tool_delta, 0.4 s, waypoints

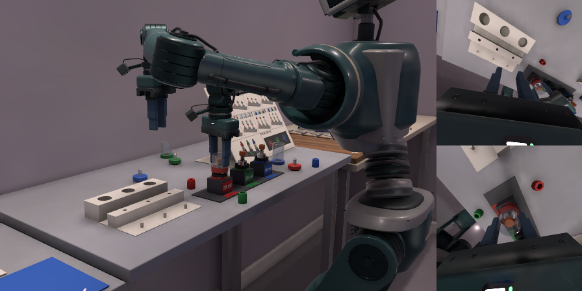R 5 310 1178, 0 100 0, -62 0 79, 42. L -149 189 1072, 0 100 0, 38 0 93, 31. Base. Camera 406, 0 22 98, 100 0 0

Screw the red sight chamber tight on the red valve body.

R501500501500500511489 L500500500500500499500 B500500500
